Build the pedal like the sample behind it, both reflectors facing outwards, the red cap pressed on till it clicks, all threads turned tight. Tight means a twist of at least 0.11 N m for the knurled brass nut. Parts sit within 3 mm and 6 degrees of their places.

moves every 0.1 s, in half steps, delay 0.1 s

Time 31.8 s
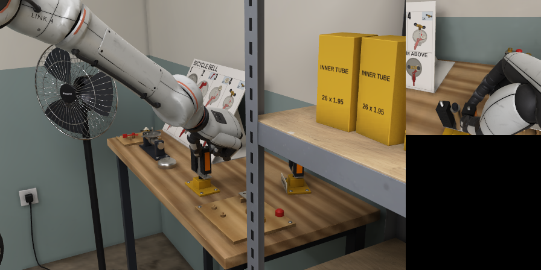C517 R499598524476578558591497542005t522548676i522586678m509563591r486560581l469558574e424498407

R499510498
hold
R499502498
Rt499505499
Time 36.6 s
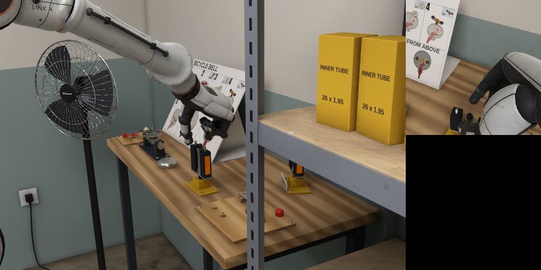C517 R496590532480590538587499549020t521537677i521596678m509562605r486557593l469556584e423498411

R490492526480494491500
R491496520483494492500
R495498513489496493500
R496498507493498496500
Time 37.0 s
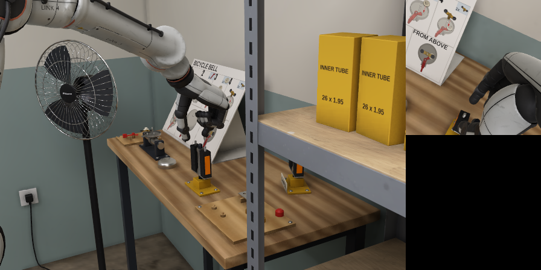C517 R493590538485596523585501553020t521537677i521596678m509562605r486557593l469556584e425500417

hold
R500498498
hold
hold
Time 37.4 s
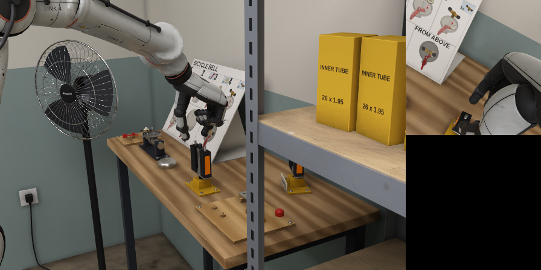C517 R493589538486597521585501553020t521537677i521596678m509562605r486557593l469556584e425501418

R499502498
R499504498500502500500i500499500m499500500
R499512496500506500500
R497518495502506499500
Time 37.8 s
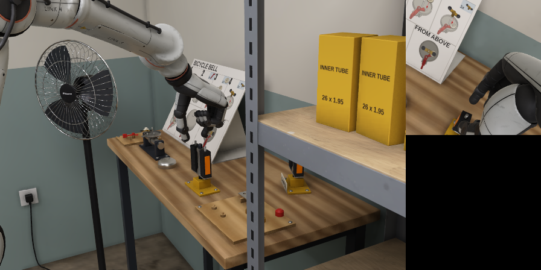C517 R493590538486597521585501553020t521537677i521596678m509562605r486557593l469556584e425501418

R497522497502506499500
R499524498500504500500i501500500
R499526498
R501524496
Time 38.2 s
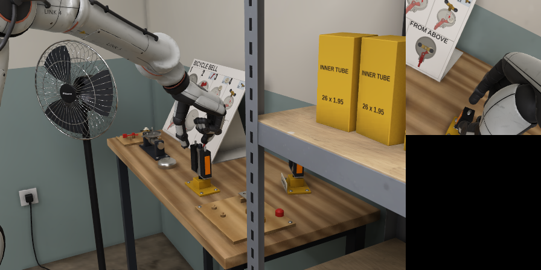C517 R493595538487597522587501549020t521537677i522596678m508562605r486557593l469556584e425501419

R501518496
R501512496
R499506498
hold
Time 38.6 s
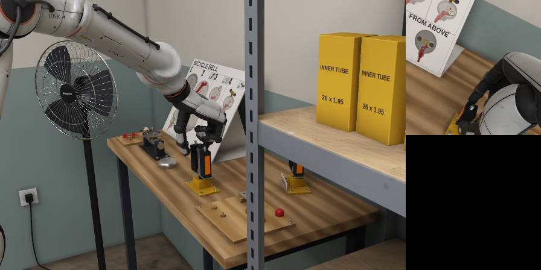C517 R493600538487597522587501549020t521537677i523596678m508562605r486557593l469556584e426502421

hold
hold
Rt500505500i499495500
hold
Rt500505500i500495500
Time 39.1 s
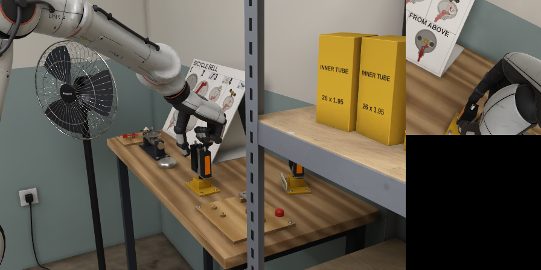C517 R493601538487597522587501549017t521540677i522594678m508561605r486557593l469556584e426502421

Rt500504500i501494500
Rt500504500i501494500
Rt500504500i501494500
Rt500504500
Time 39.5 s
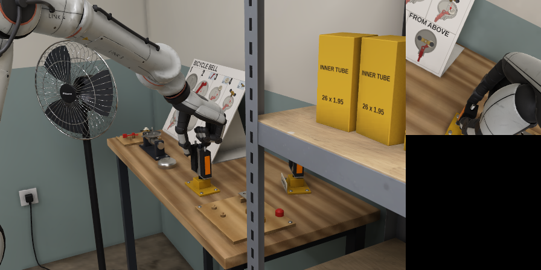C517 R493601538487597522587501549008t521545677i523588679m508561605r486557593l469556584e426502421

Rt500504500i500499499
Rt500501499i500495498
Rt500505498i500491497m500500497r500500497l501500498
R500498498500506500500m500500495r500500496l501501496
